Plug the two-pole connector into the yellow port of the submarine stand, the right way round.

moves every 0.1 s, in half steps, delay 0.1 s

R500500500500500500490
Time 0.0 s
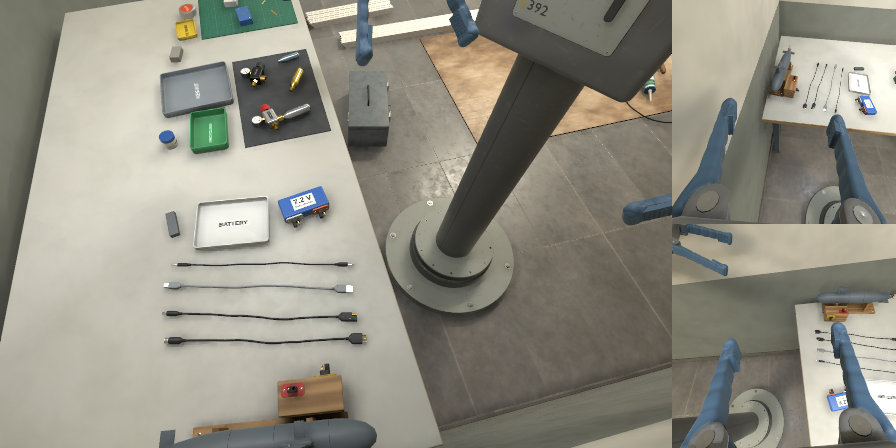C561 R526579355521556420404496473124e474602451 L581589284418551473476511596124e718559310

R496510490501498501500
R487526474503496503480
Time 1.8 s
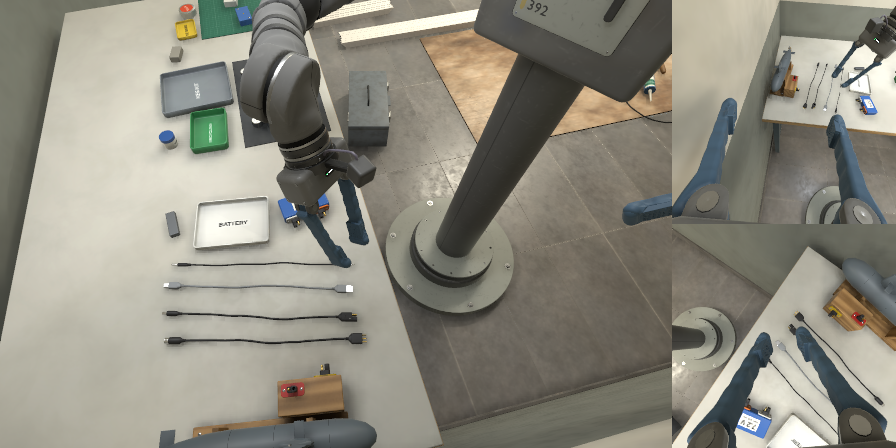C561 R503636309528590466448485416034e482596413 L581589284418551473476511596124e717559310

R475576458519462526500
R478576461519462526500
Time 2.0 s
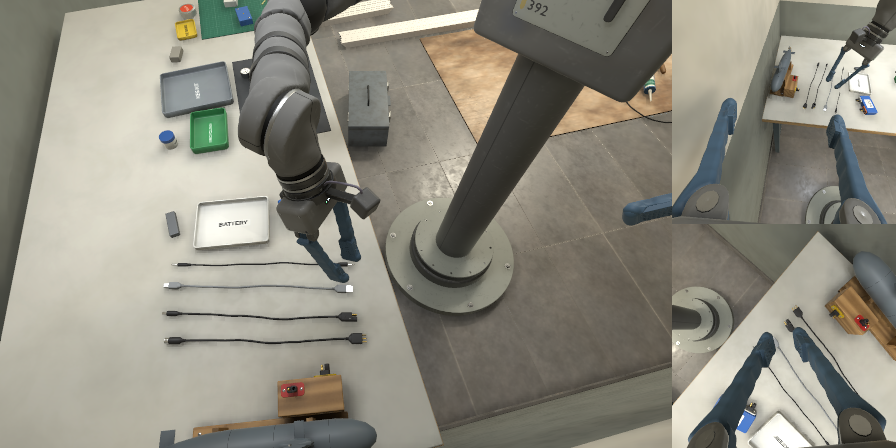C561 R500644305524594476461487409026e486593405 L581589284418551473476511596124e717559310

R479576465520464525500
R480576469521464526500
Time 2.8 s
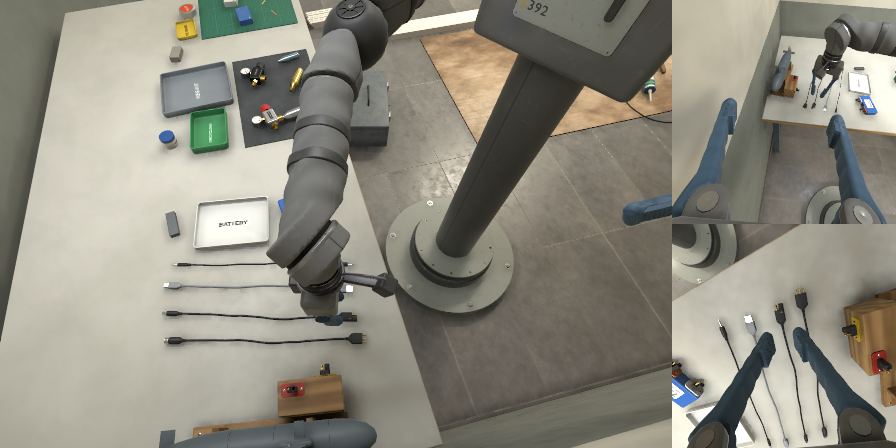C561 R496667298506600500496500400026e509591380 L581589284418551473476511596124e717559310

hold
hold
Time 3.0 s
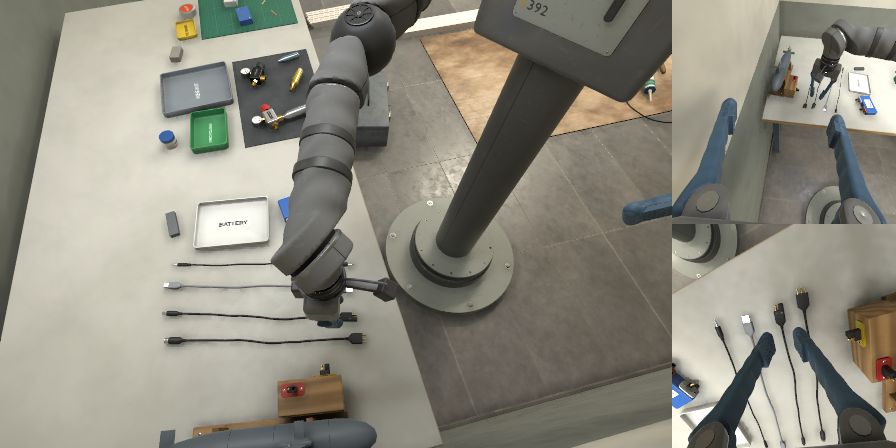C561 R496668298506600500496500400026e510592379 L581589284418551473476511596124e718559310

hold
R514512501
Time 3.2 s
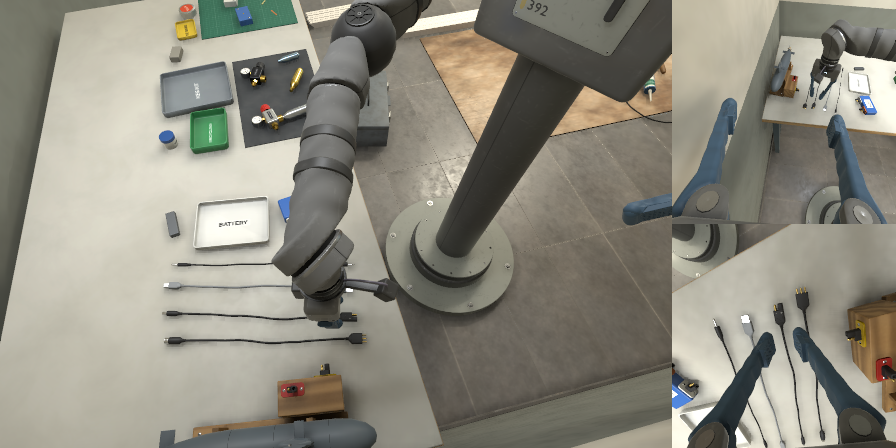C561 R496668298506600500496500400026e510592379 L581589284418551473476511596124e718559310

R527526503
R535542503501498501500
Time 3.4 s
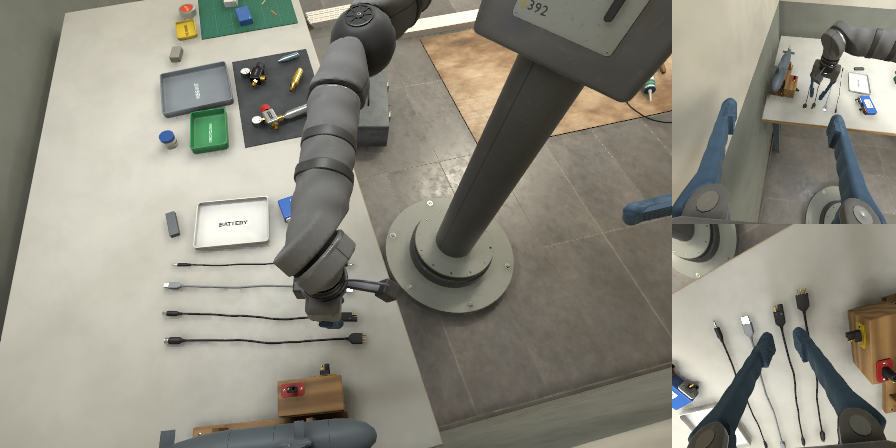C561 R498670298506600500496500400026e510593380 L581589284418551473476511596124e718559310

R534550504
R524548503
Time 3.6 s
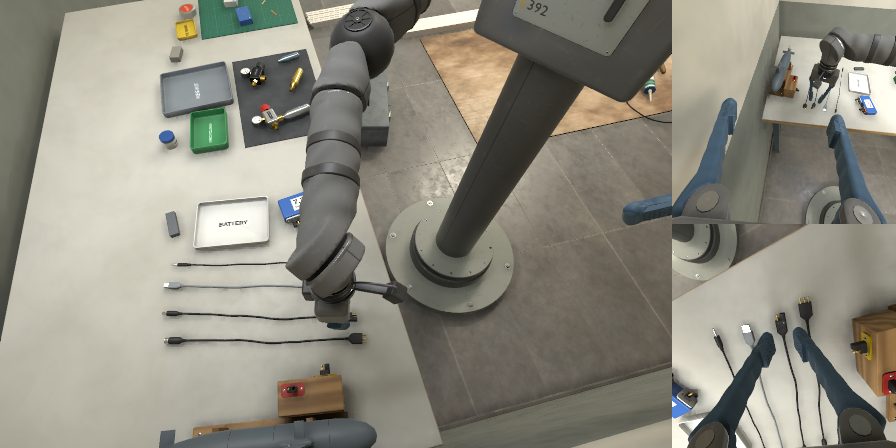C561 R500674298505600500497500400026e510595380 L581589284418551473476511596124e718559310

R515542502
R506532500
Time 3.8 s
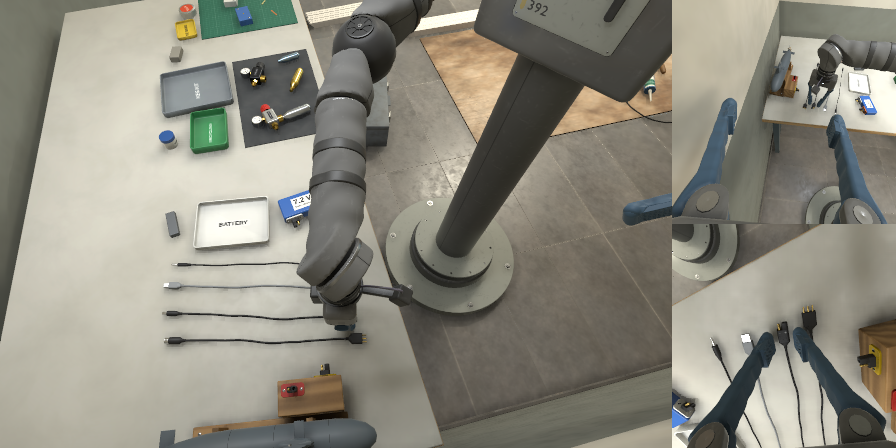C561 R502677299505600500497501400026e511597380 L581589284418551473476511596124e718559310

R503524500
hold
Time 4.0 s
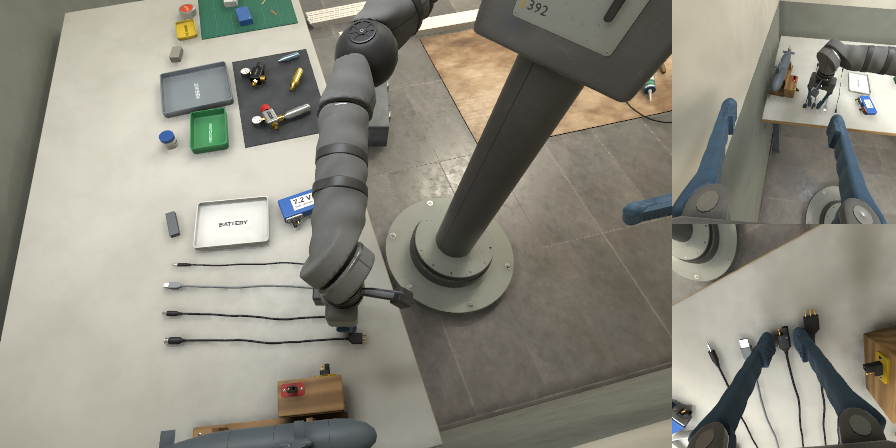C561 R502679299505600500497501400026e512598379 L581589284418551473476511596124e718559310

R500508500
hold
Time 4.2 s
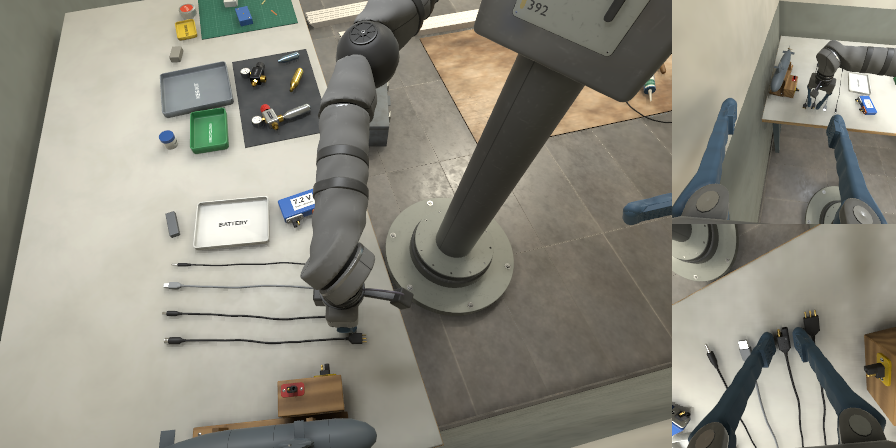C561 R502679299504600500497500400025e512598379 L581589284418551473476511596124e718559310

hold
R500508500500500500500
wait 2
R500508500500500500490
R500508500500500500490
R500508500500500500490
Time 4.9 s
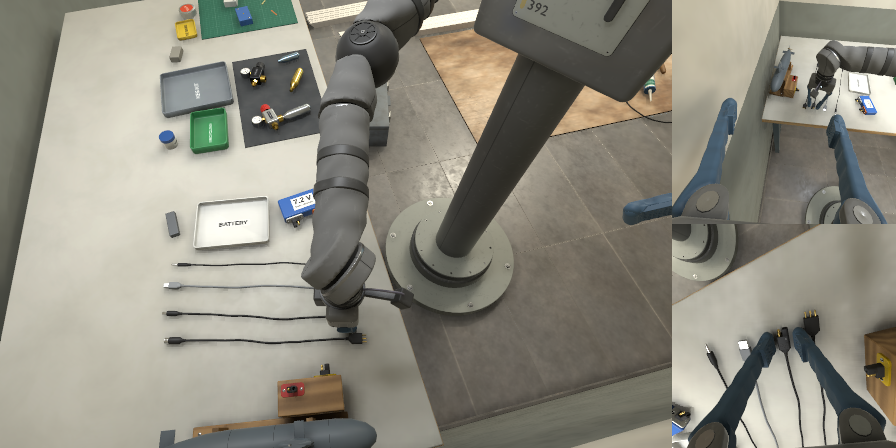C561 R502679299504600500497500400025e512598379 L581589284418551473476511596124e718559310

hold
R501508501500500500480
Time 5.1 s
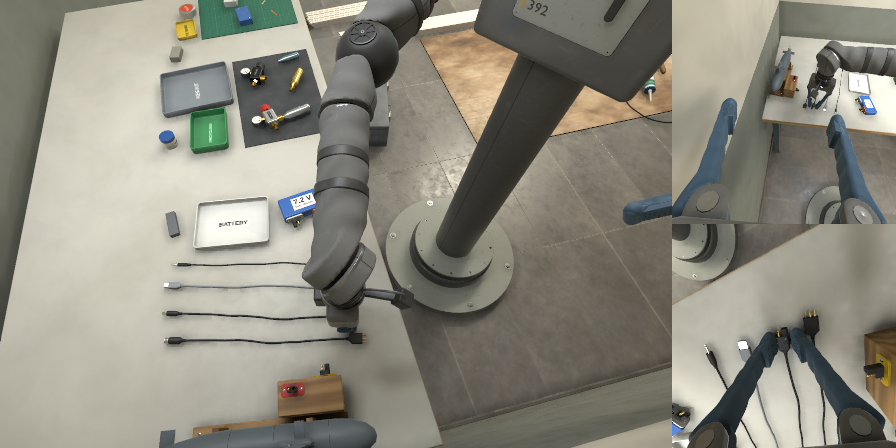C561 R502680298504600500497500400016e512598379 L581589284418551473476511596124e718559310

hold
hold
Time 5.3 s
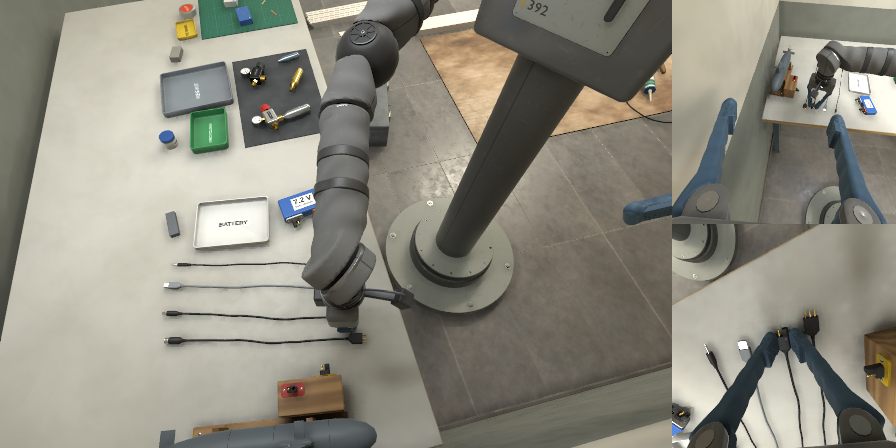C561 R502680298504600500497500400016e512598380 L581589284418551473476511596124e718559310

hold
hold
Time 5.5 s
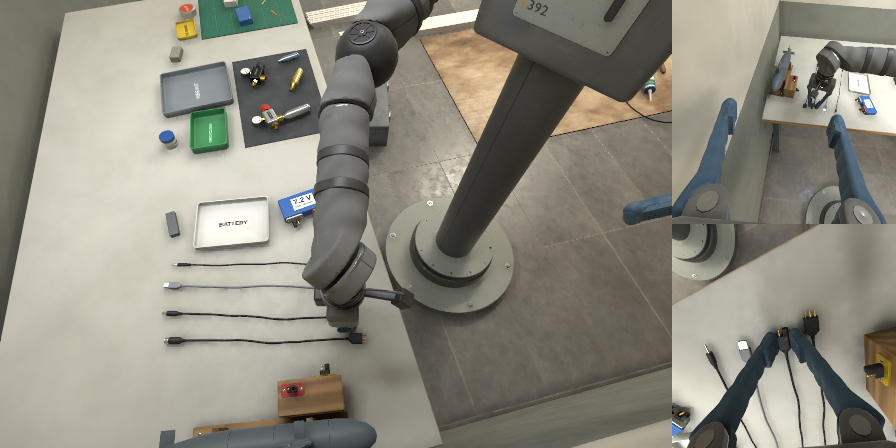C561 R502680298504600500497500400016e512598380 L581589284418551473476511596124e718559310

hold
R500502503501504499500e500510503
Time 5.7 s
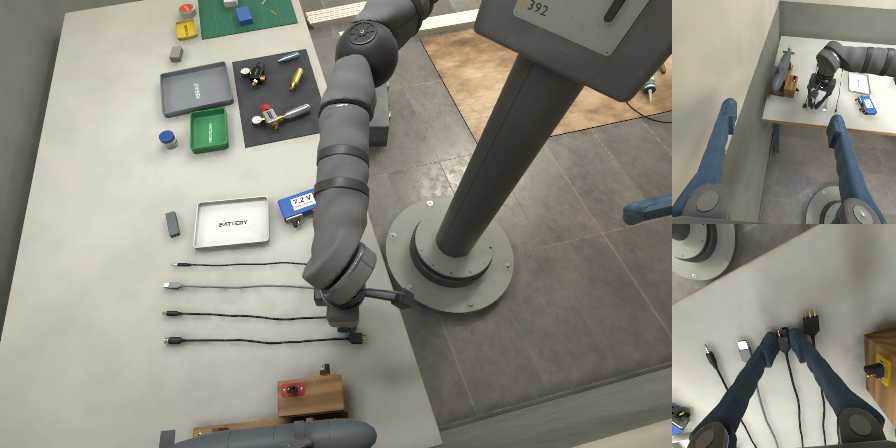C561 R502680298504600500497500400016e512598380 L581589284418551473476511596124e718559310

R500496503501510499500
R501490504501520499500
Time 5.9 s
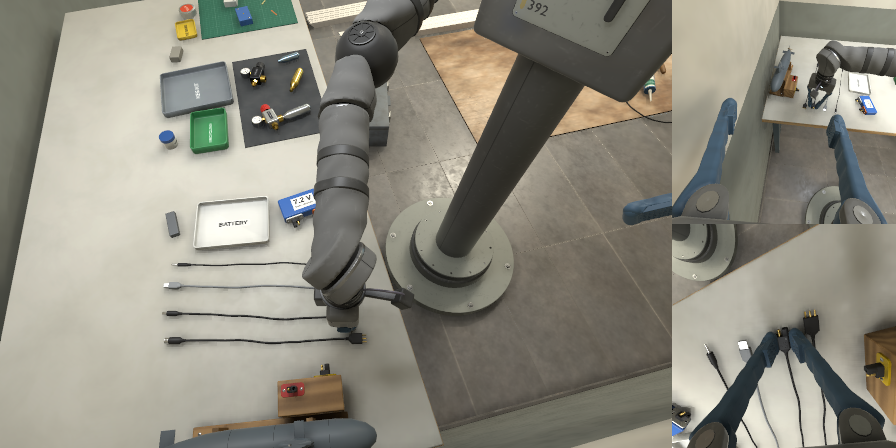C561 R502679299504600500495500400015e512599380 L581589284418551473476511596124e718559310

R501490504500528500500
R501490504499536499500
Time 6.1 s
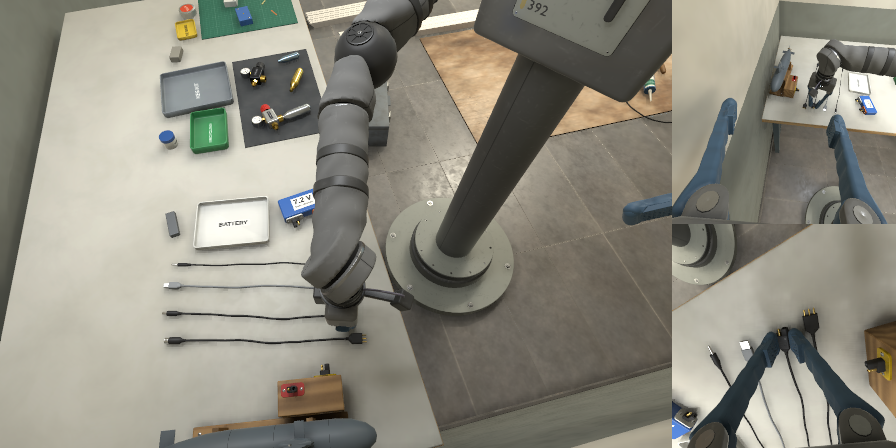C561 R502678299504600500488501401011e511599381 L581589284418551473476511596124e718559310

R500494506499540499500
R500500506500542500500
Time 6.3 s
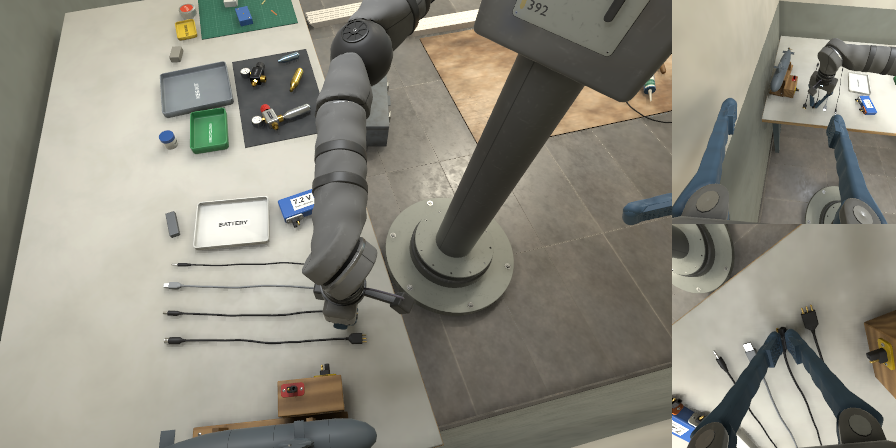C561 R502678299504600499477500403004e509599382 L581589284418551473476511596124e718559310

R500500506500542500500
R498506507500542500500
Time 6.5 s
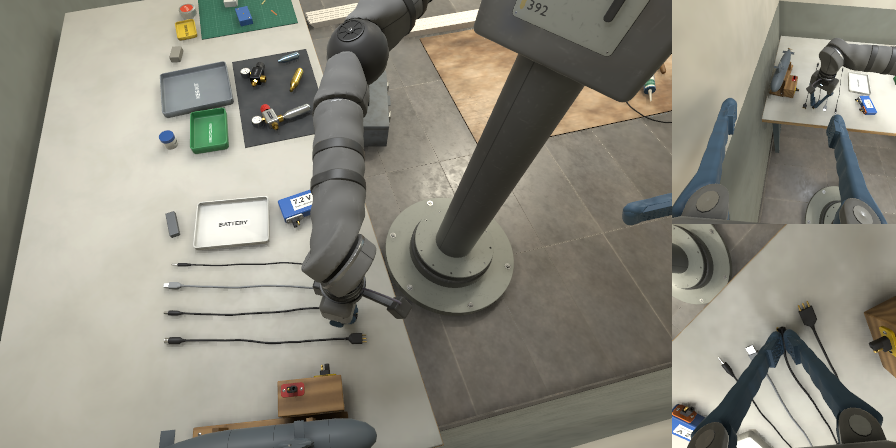C561 R503677300504600498463500407000e508599383 L581589284418551473476511596124e718559310

R498514507500542500500
R498518507500536500500
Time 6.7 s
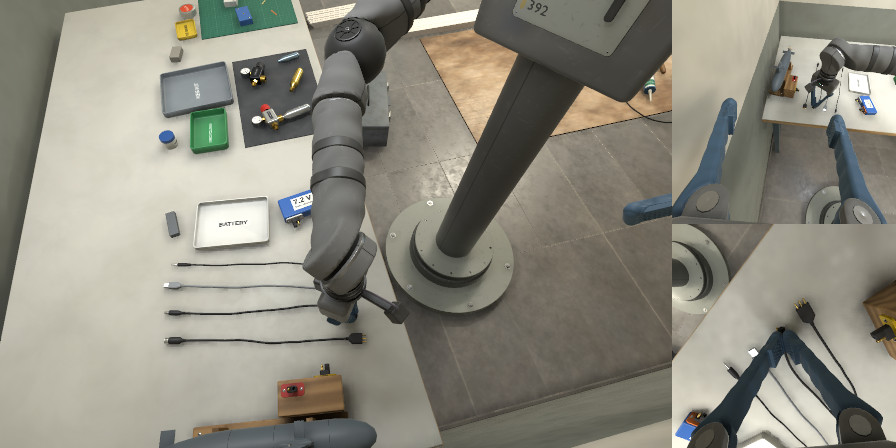C561 R502677300504600497455499411000e507600384 L581589284418551473476511596124e718559310

R500522506501526499500
R500524506501516499516
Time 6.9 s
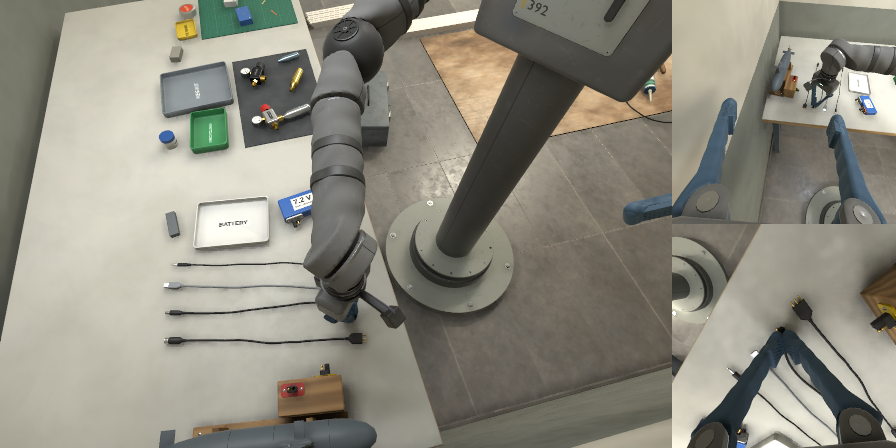C561 R502677300504600497448499415000e506600384 L581589284418551473476511596124e718559310

R501524507
hold
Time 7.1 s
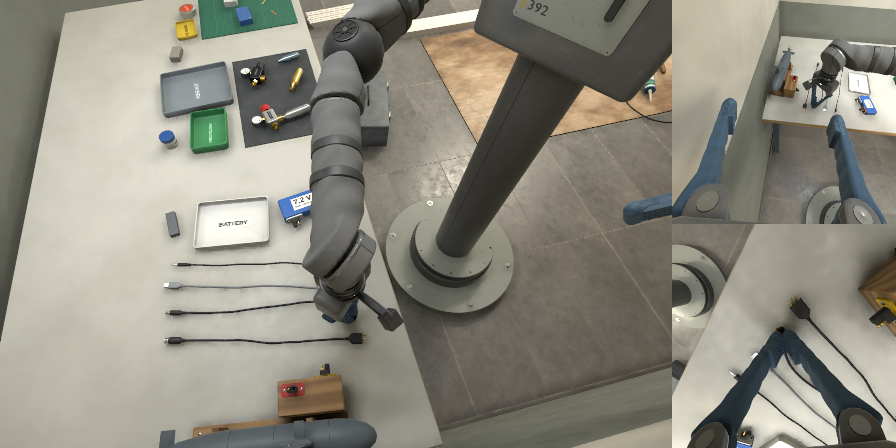C561 R502679300504600497445500417016e506601384 L581589284418551473476511596124e718559310

R502522509503502500500
hold
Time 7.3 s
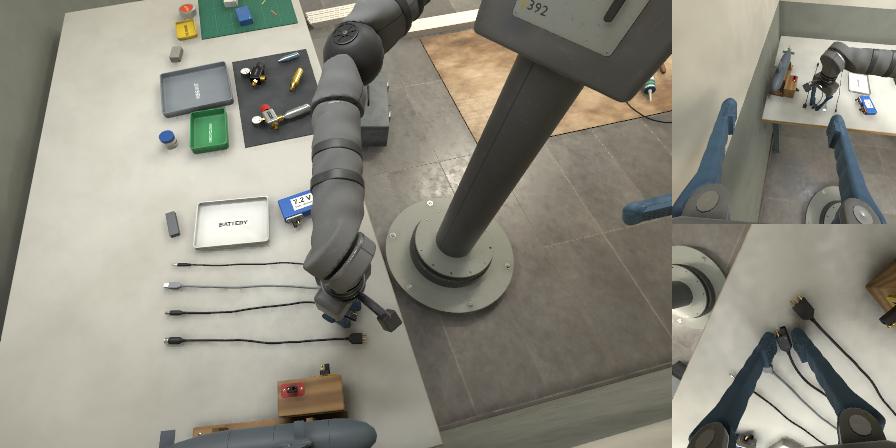C561 R502680300504600497445500417022e507602385 L581589284418551473476511596124e717559310

hold
R500504500496498493500
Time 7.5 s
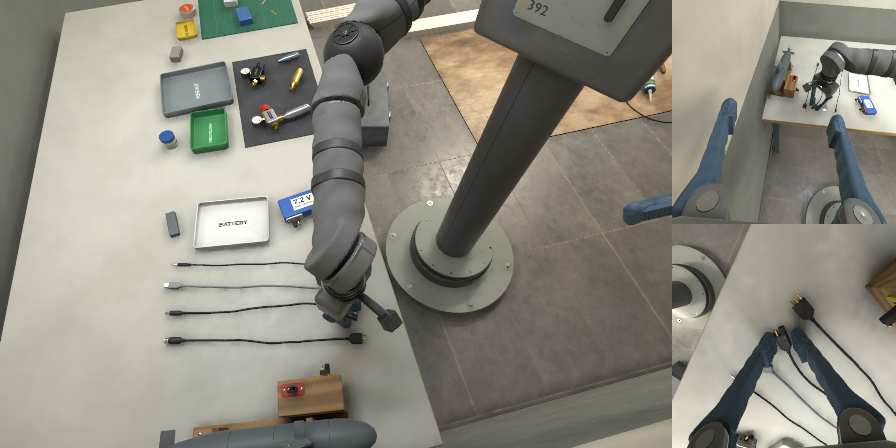C561 R502680300504600498445500417022e507602384 L581589284418551473476511596124e718559310

R500502500490496480500
R501500499480492467500
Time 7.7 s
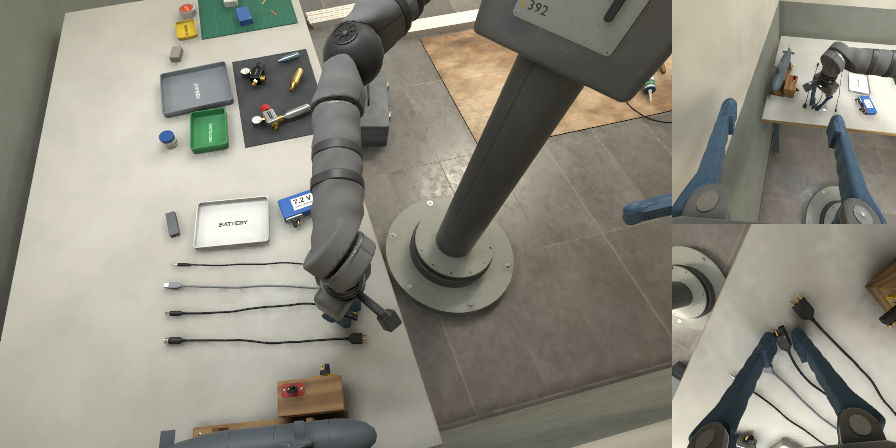C561 R502679301509599494445500416021e506602386 L581589284418551473476511596124e718559310

R504498499476490459500
R506496497475490458500
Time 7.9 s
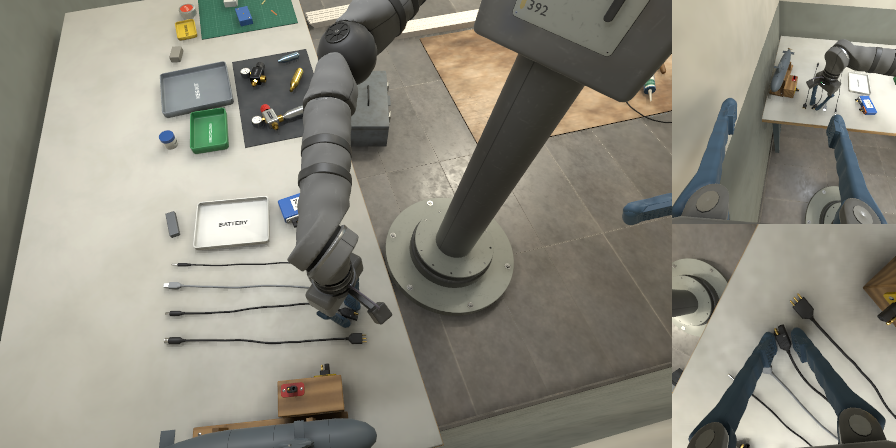C561 R502679301521597488448501415022e502604389 L581589284418551473476511596124e718559310

R506496497475490458500
R506494497475490458500
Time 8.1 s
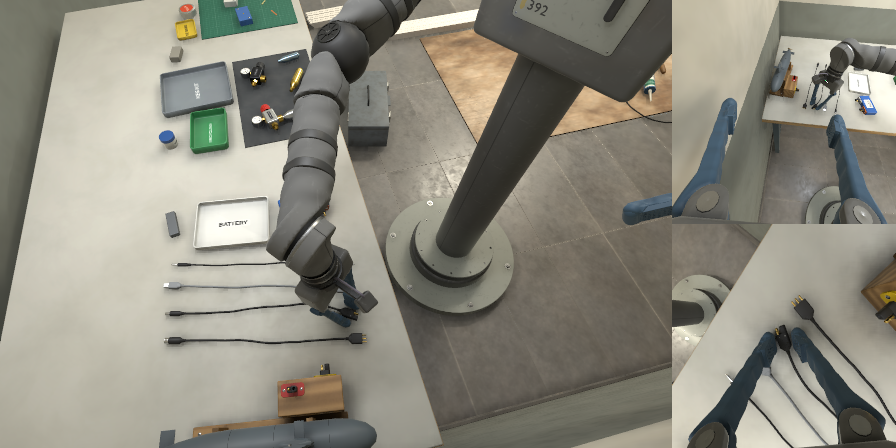C561 R503679300530594484450501414022e501607392 L581589284418551473476511596124e718559310

R504494499474488456500
R503496497478490464500
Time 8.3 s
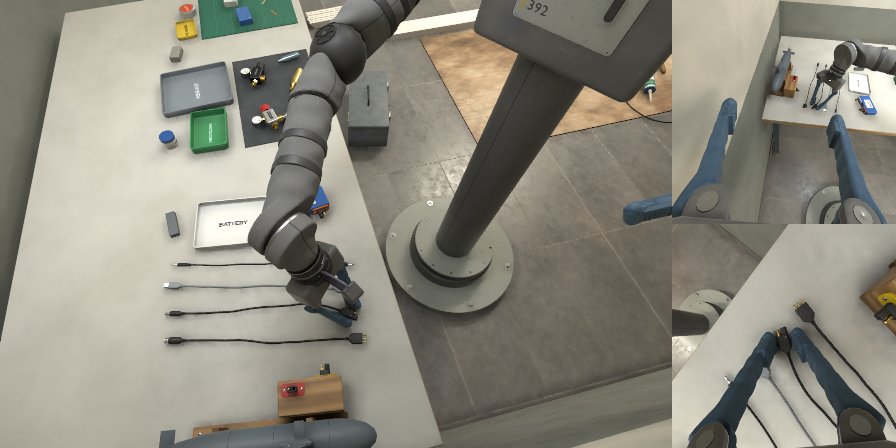C561 R503678300542588478453501412022e500608393 L581589284418551473476511596124e718559310

R501502499
R501506499493498490500
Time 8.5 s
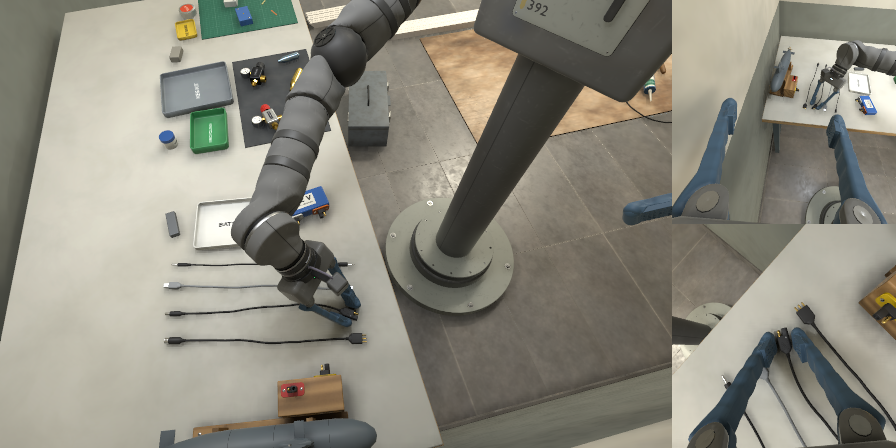C561 R503678300550583474455500411022e501609393 L581589284418551473476511596124e718559310

hold
hold
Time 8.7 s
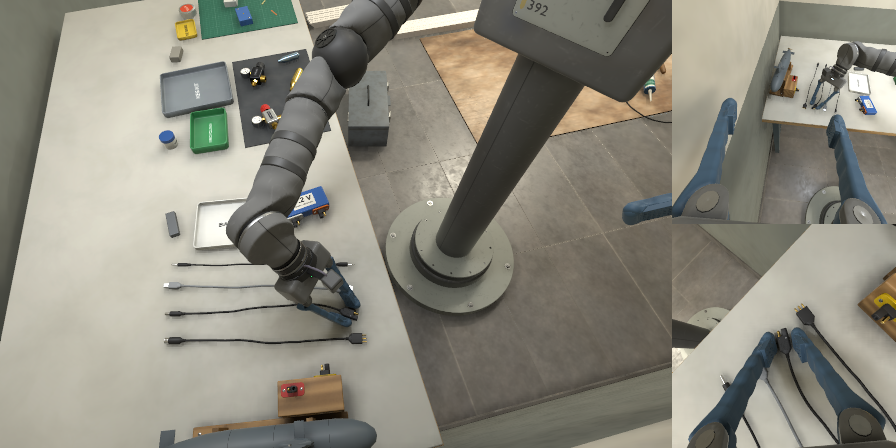C561 R503678300551582474455500411022e501609393 L581589284418551473476511596124e717559310

R501508501
hold
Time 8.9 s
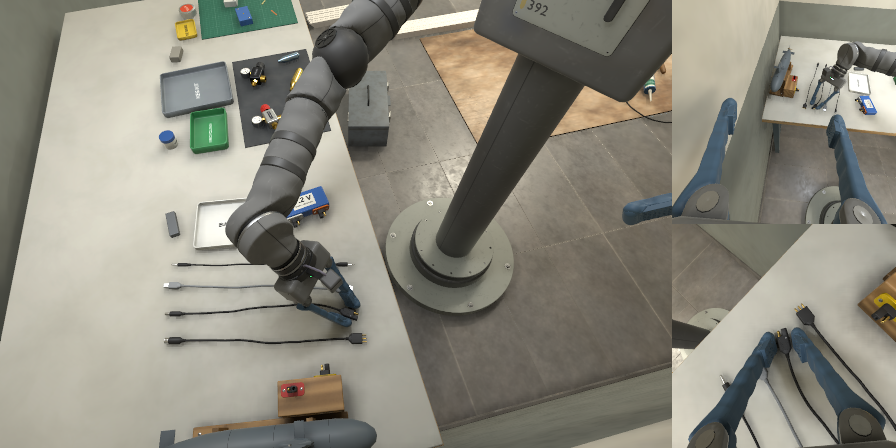C561 R503678300551582474455500411022e501609393 L581589284418551473476511596124e717559310

hold
R504502499
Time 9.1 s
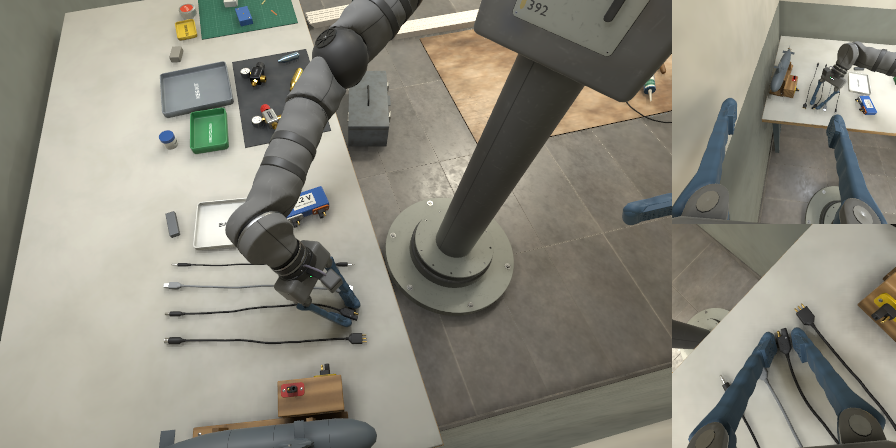C561 R503678300551582474455500411022e501610393 L581589284418551473476511596124e718559310

R509498498
hold
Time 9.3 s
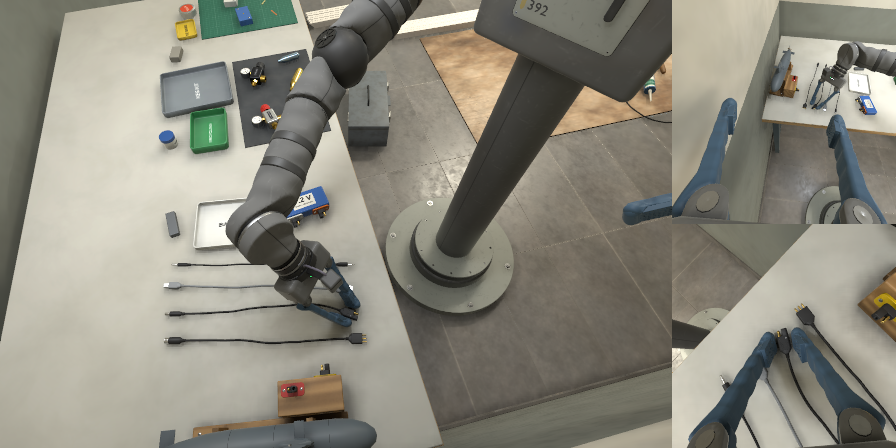C561 R504678300551582474455500411022e501610393 L581589284418551473476511596124e718559310

R506500497
R501504499
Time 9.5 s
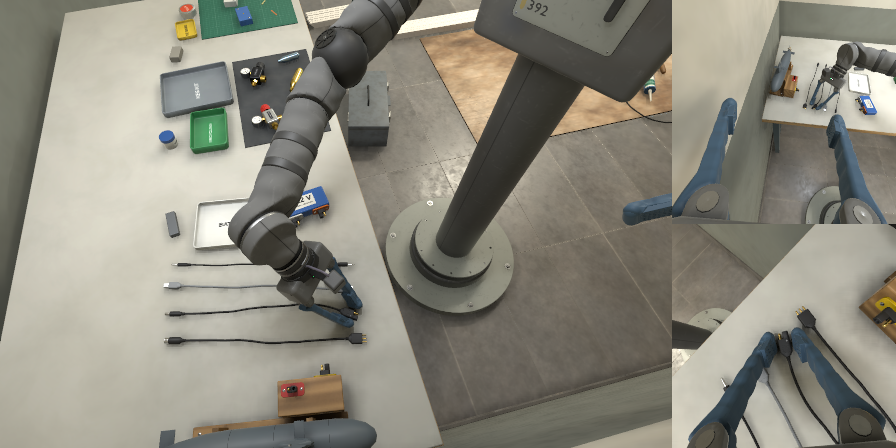C561 R504678300551582474455500411022e501610393 L581589284418551473476511596124e718559310

R500506500
R500506500
hold
R500506500500500500490
R500506500500500500490
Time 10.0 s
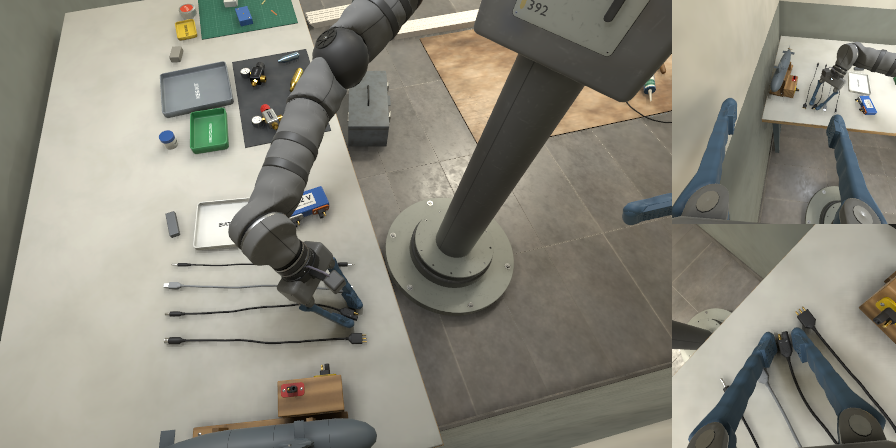C561 R504678300551582474455500411022e501610393 L581589284418551473476511596124e718559310

R500506500500500500490
hold
hold
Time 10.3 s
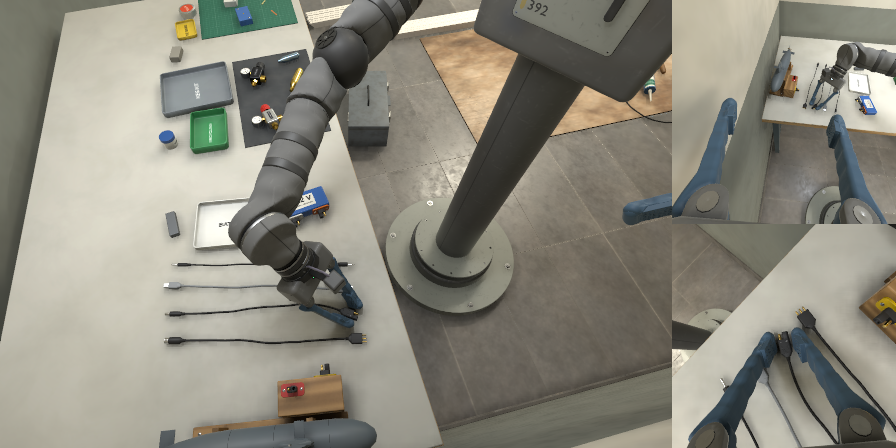C561 R504678300551582474455500411016e501610393 L581589284418551473476511596124e718559310

R500506500500500500492
R500506500500500500492
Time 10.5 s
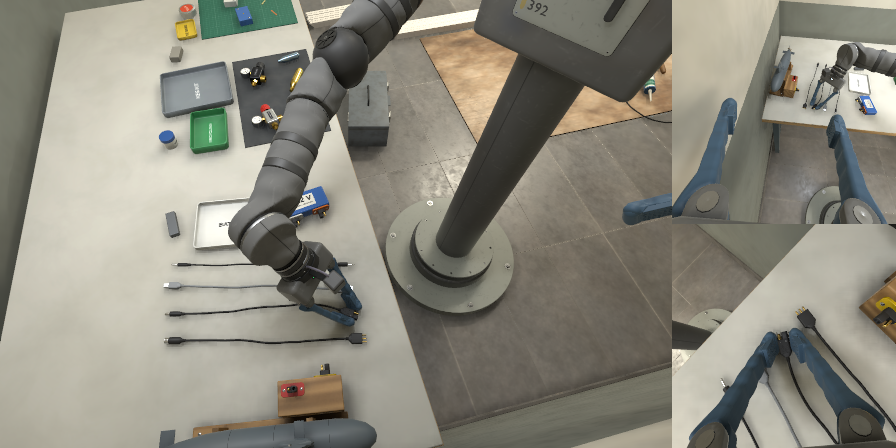C561 R504678300551582474455500411016e501610393 L581589284418551473476511596124e718559310

R500506500500500500492
R499498499500504500500
R499482499500510500500
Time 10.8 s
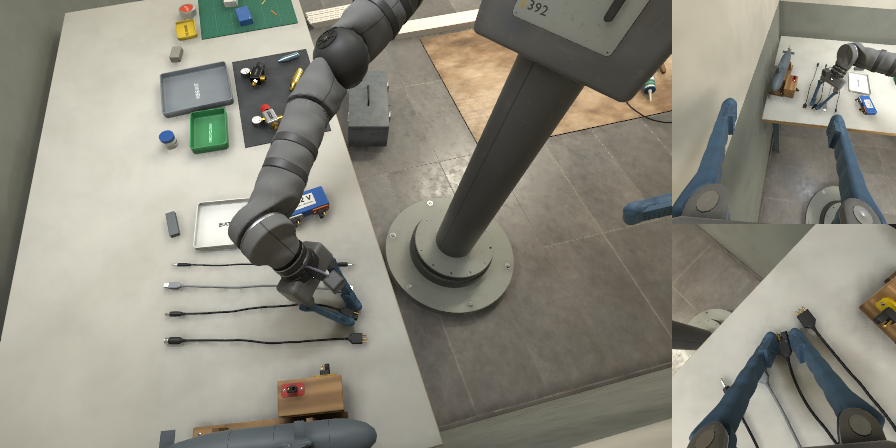C561 R504678300551582474455500411015e501610393 L581589284418551473476511596124e718559310

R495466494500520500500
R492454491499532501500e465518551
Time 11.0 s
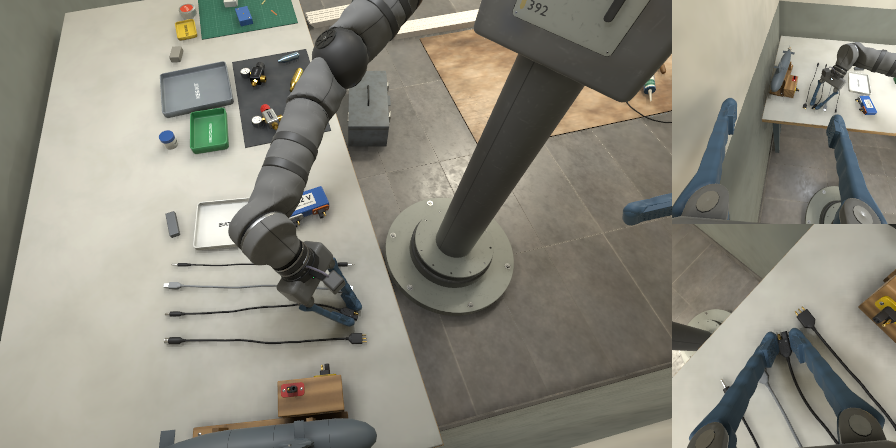C561 R504677299550582473452500412015e499610396 L581589284418551473476511596124e718559310

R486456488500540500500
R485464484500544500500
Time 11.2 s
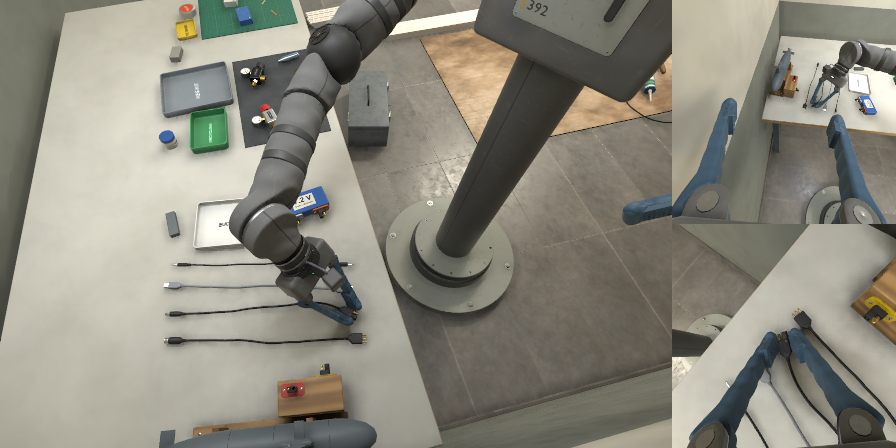C561 R503672298546582467442500419016e496612400 L581589284418551473476511596124e718559310

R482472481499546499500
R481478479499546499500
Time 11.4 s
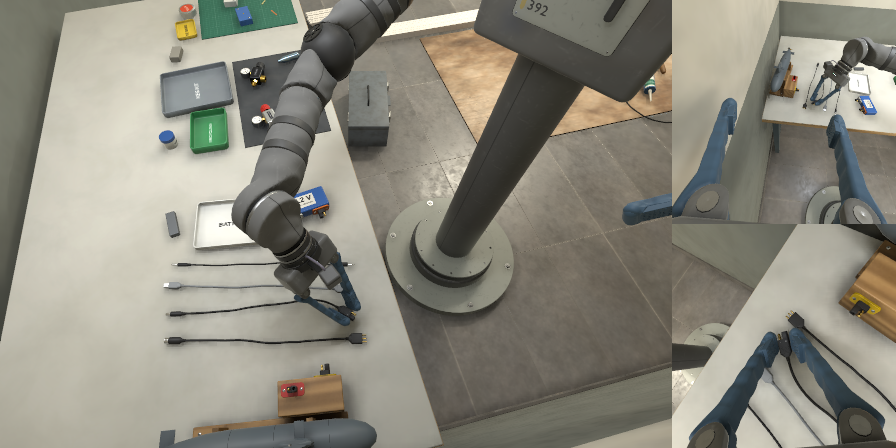C561 R502670297542582461432500427017e495614403 L581589284418551473476511596124e718559310

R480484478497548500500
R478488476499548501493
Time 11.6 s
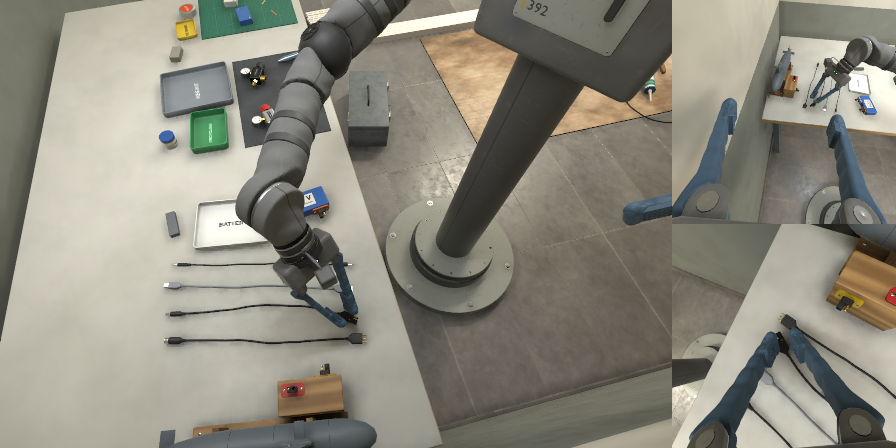C561 R501669296538582457425500434006e494615406 L581589284418551473476511596124e718559310

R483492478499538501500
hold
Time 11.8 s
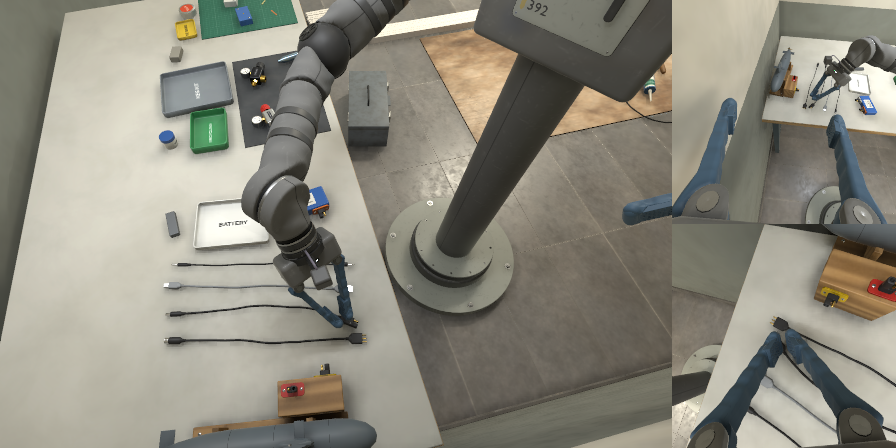C561 R499668294531582452417499445006e493616407 L581589284418551473476511596124e718559310

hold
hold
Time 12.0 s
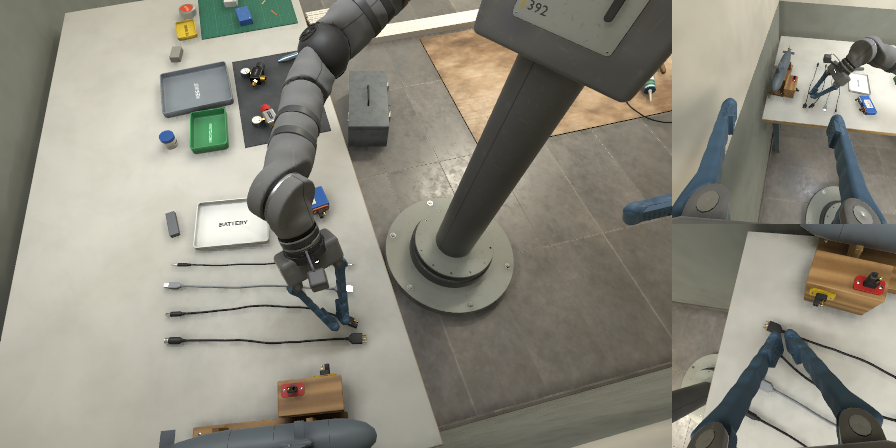C561 R498667293528582450413499450000e494617407 L581589284418551473476511596124e718559310

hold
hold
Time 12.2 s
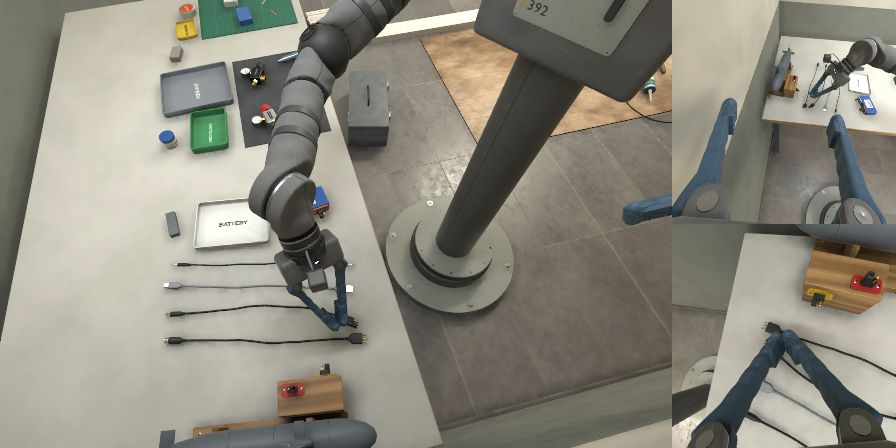C561 R498667292528582450413499450000e494617407 L581589284418551473476511596124e718559310

R507506505501488501526
R512510508503478503500
R517514509507468505500
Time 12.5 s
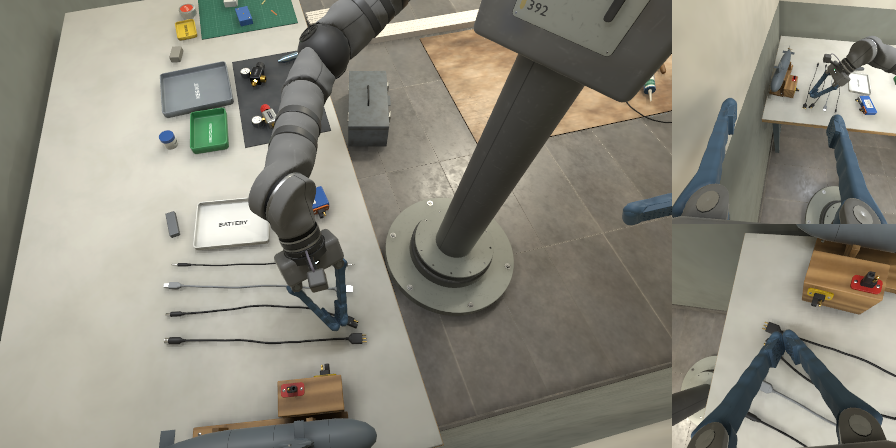C561 R499668293530582452416499446000e494616407 L581589284418551473476511596124e718559310

R517516509507462505500
R517514509507460505500
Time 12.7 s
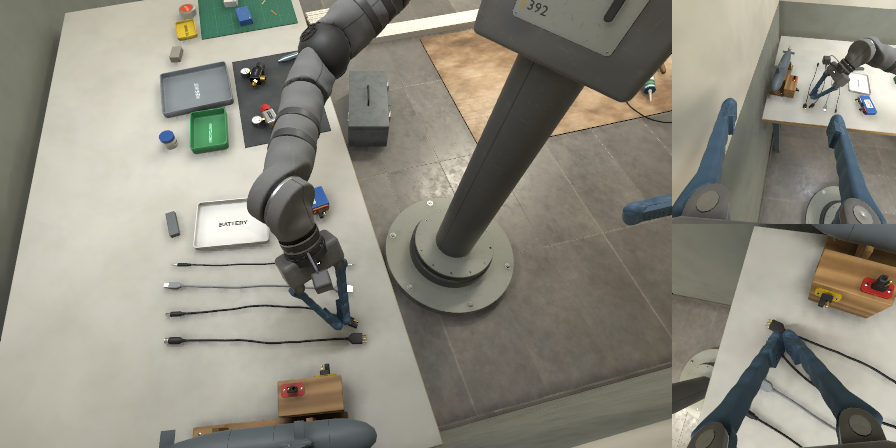C561 R500669294533584457422499438013e494614404 L581589284418551473476511596124e718559310

R515516508507458507500
R512516508507458507500
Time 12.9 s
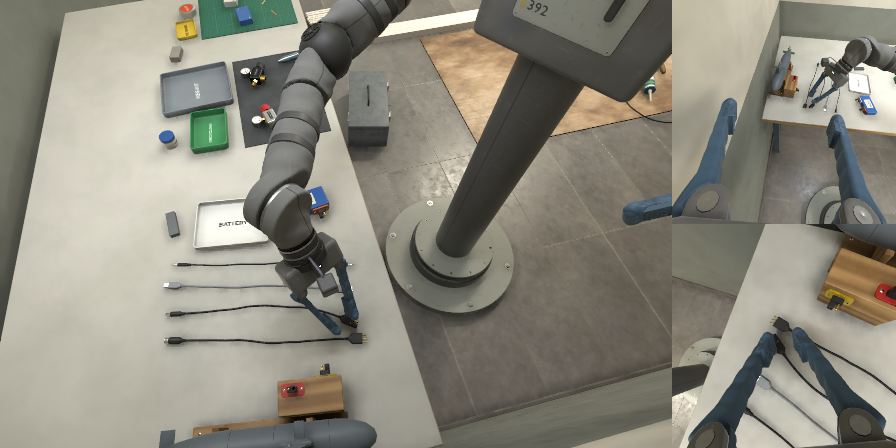C561 R501670294536585461427499431026e496612401 L581589284418551473476511596124e718559310

R512516508508458506500
R510518508508460506500
